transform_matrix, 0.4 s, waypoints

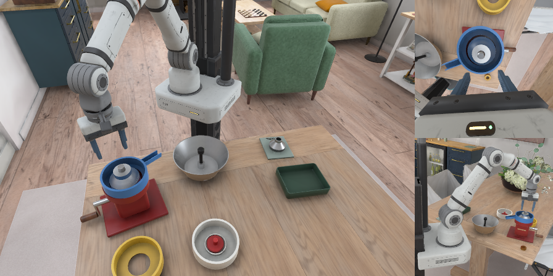R 626 107 243, 0 -1 -100, 88 -47 0, 64. Base. Camera 972 600 756, -67 -35 -66, -47 88 0
matrix: 0.468 0.884 -0.005 0.626 0.884 -0.468 -0.010 0.107 -0.011 0.001 -1.000 0.243; gripper: 0.064
base: 0.000 0.000 0.000

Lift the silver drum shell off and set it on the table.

matrix: 0.594 0.804 -0.003 0.642 0.804 -0.594 0.000 0.142 -0.001 -0.003 -1.000 0.231
